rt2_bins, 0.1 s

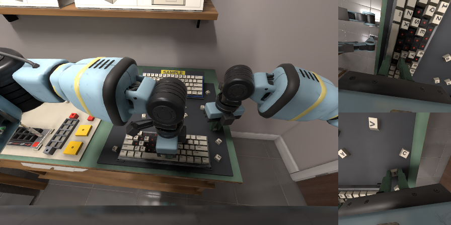R 467 -175 20, -1 0 -100, 14 -99 0, 17. L 365 2 49, -6 0 -100, 100 -7 -6, 25. Base. Head 0 51. Camera 212 0 429, 62 0 -78, 0 -100 0

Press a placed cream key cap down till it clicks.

0 128 128 131 128 127 130 224 128 129 131 128 128 128 196 128 128 128 128 128
